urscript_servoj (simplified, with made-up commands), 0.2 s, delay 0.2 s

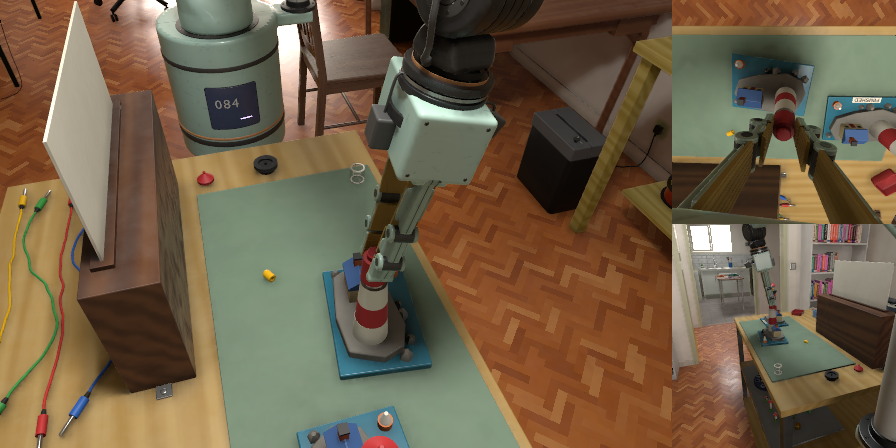R joints -12 44 87 -14 54 -61, 866 116 210, -3 -20 -98, 99 -13 0, 32. Torso joints 154. Camera 1282 -59 696, -69 20 -69, 27 96 0
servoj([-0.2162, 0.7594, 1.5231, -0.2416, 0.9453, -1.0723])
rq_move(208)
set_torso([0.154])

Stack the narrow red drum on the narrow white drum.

servoj([-0.2184, 0.7666, 1.5294, -0.2493, 0.9319, -1.0621])
rq_move(212)
